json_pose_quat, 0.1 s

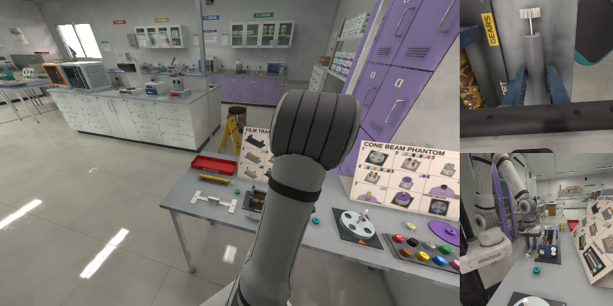R 231 -276 16, 0 0 -100, -68 73 0, 27. Base. Camera 0 105 638, 72 -42 -55, -51 -86 0
{"arm": {"position": [0.231, -0.276, 0.016], "rotation": [0.000, -0.368, 0.930, -0.003], "gripper": 0.027}, "base": [0.000, 0.000, 0.000]}

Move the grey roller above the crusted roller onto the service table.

{"arm": {"rotation": [0.001, -0.368, 0.930, -0.002], "gripper": 0.031}}
